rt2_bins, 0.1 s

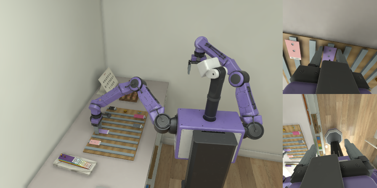R 489 30 1268, 0 0 -100, 0 -100 0, 94. L 275 694 878, 0 0 -100, 99 -11 0, 47. Base. Camera -972 280 1998, 84 7 -54, 9 -100 1

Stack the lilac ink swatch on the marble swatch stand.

0 128 128 128 128 128 128 0 128 128 128 128 128 128 163 128 128 128
